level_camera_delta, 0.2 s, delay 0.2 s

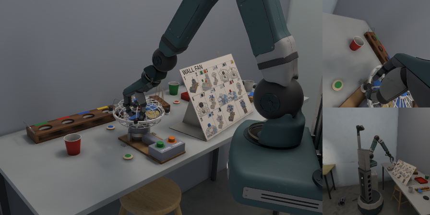R -80 428 1013, 5 100 8, -85 0 53, 14, tips 15 26 125, 16 67 126, 6 43 74. Base. Camera 580, 1 37 93, 100 -2 0

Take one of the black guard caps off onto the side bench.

R500515500500500500489t499506500i500490500m500500500 B500500500
